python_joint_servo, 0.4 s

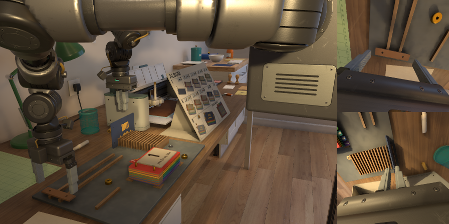R joints 105 -9 -141 56 -49 40 70, 649 -62 151, 0 0 -100, 100 7 0, 13. L joints 95 33 -125 84 -58 7 55, 568 322 54, 0 0 -100, -100 -6 0, 110. Torso joints 711. Base. Camera 9 701 422, 48 -83 -29, -87 -49 -2
right.servo_j([1.827, -0.160, -2.466, 0.977, -0.849, 0.699, 1.221])
right.gripper.move(0.013)
left.servo_j([1.655, 0.572, -2.179, 1.467, -1.016, 0.126, 0.968])
left.gripper.move(0.110)
torso.move(0.711)
base.move(0.000, 0.000, 0.000)

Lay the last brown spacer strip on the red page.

right.servo_j([1.792, -0.165, -2.464, 0.948, -0.857, 0.686, 1.204])
left.servo_j([1.628, 0.564, -2.178, 1.444, -1.003, 0.118, 0.967])
